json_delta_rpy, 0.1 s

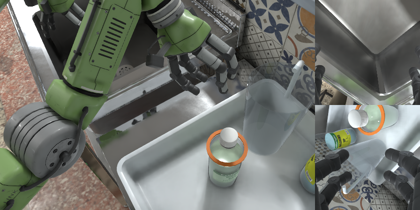R 434 -498 270, -14 -51 -85, 22 82 -53, 50, tips 19 -33 146, 18 33 147, -18 33 147, -18 -33 147. L 634 -41 171, 0 0 -100, 0 -100 0, 126, tips 18 74 147, 18 -74 147, -18 -74 147, -18 74 147. Camera 92 -543 692, 52 26 -81, 27 -95 -13

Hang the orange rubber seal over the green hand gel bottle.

{"done": true}
